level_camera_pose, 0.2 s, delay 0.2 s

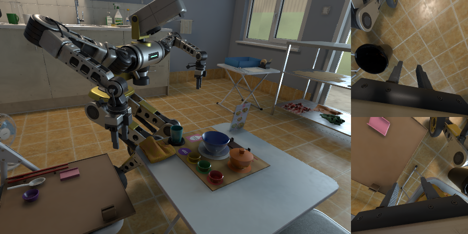R -188 418 683, 0 100 1, 25 0 97, 58. L 180 415 1438, 0 100 0, 36 0 93, 36. Base. Camera 1012, 2 41 91, 100 -4 0
R453605421500600501525500597058 L545604610500600500536500593036 B500500500

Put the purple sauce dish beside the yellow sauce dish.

R429613408500600501525499597058 L545604609
